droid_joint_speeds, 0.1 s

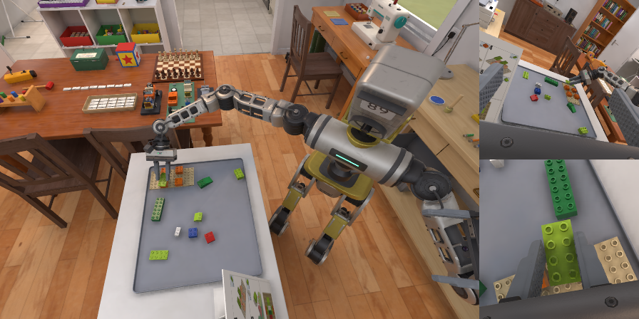R joints 70 85 -81 63 -48 62 -71, 457 -564 85, 52 38 -76, 59 -81 -1, 31. L joints 37 48 27 131 -68 78 20, 329 213 431, 49 -87 -7, -81 -49 32, 110. Torso joints 355. Base. Camera 676 -11 869, -49 -36 -79, -61 79 2

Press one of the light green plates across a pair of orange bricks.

[-0.13, -0.42, 0.04, -1.17, 0.26, 0.69, -0.99, 1.00, 0.00, 0.00, 0.00, 0.00, 0.00, 0.00, 0.00, 0.00, 0.000, 0.000, 0.000, 0.00]
